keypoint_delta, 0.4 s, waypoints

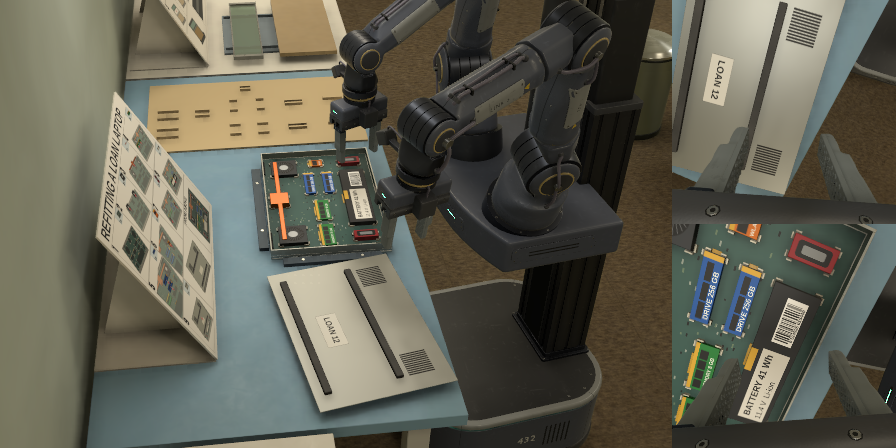R 54 1024 1608, -1 100 -1, 84 2 55, 71. L 121 919 1188, -9 99 12, 88 2 47, 56. Base. Camera 1907, 1 60 80, 100 -1 0

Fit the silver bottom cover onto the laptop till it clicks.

R502472567539499422452502574 L449599510495501459538504498 B500500500
